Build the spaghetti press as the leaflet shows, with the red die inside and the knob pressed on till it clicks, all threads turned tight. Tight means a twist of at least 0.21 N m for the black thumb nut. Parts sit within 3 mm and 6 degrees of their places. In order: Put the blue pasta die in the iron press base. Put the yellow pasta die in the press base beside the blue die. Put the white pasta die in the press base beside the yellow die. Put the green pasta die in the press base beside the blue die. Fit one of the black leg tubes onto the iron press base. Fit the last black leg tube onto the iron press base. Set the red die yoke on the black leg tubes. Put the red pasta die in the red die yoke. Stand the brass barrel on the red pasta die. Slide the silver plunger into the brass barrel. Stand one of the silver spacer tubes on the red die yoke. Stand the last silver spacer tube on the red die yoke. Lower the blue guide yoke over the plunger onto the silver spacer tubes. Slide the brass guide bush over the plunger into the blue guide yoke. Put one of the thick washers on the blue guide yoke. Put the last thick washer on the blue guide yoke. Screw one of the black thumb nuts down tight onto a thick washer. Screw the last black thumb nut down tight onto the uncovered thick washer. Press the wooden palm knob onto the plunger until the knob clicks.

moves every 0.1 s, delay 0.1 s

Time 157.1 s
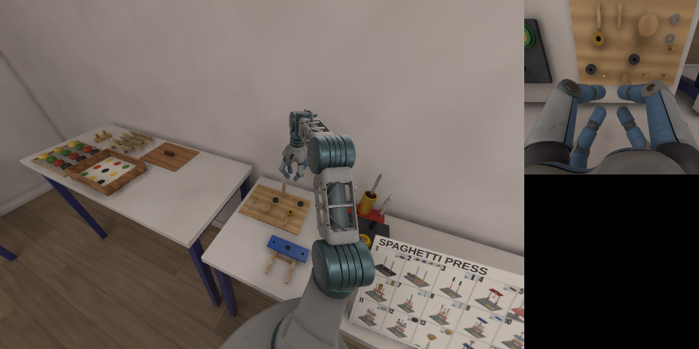C540 R534650426500600499466501594032t500474657i525500657m500525657r474500657e542573356

R487522507e495513509
R493513503
hold
hold
R500500500
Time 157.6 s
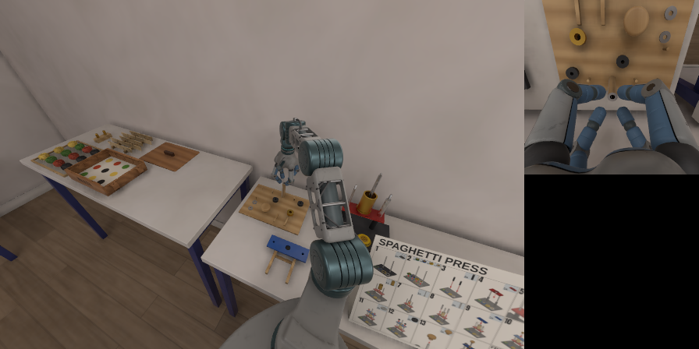C540 R529657428500600500466500594032t500474657i525500657m500525657r474500657e540577359

hold
hold
R500507501
R500514502
R500519501
R500520501t500505500i496500500m500496500r504500500
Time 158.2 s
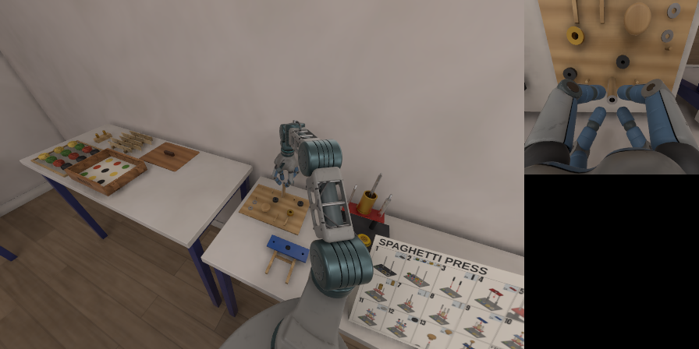C540 R529662429500600500466500594032t500474657i525500657m500525657r474500657e540578360

R500518500
R500513500t500505500i496500500m500496500r505500500
R500507500t500505500i496500500m500496500r505500500
R500502499t500505500i496500500m500496500r505500500
Rt500505500i496500500m500496500r505500500
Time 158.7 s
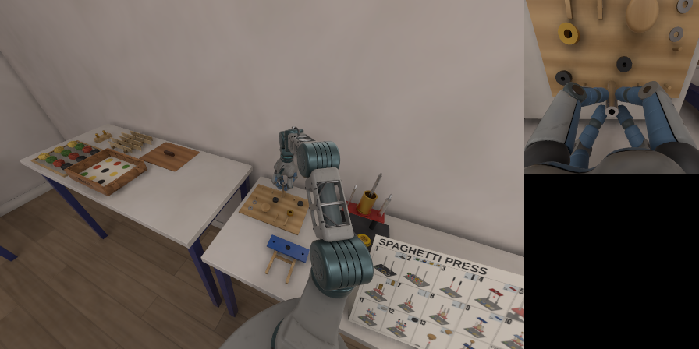C540 R529668429500600500466500594018t500483658i519500657m500520657r481500657e540580361

Rt500505500i496500500m500496500r505500500
Rt500501500i495500500m500501500r505500500
Rt500503498i497500498m500496498r503500498
Rt500508496i490500495m500489495r509500495
Rt500512494i484500491m500482491r516500491
Rt500512493i482500490m500481490r517500490
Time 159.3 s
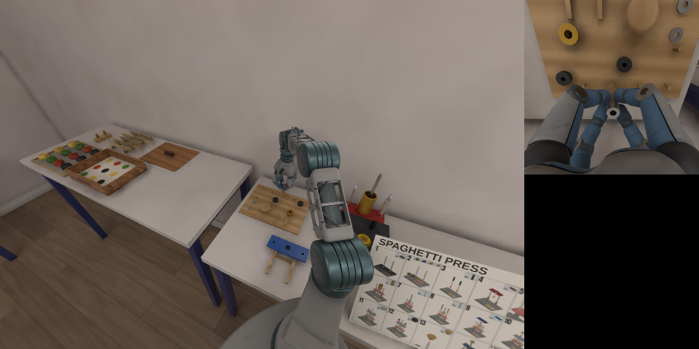C540 R529668429500600500466500594013t500486657i517500657m500518657r485500657e540580361

R500494500t500511494
R500484500r516500491
R505473498
R514465495
R524461490
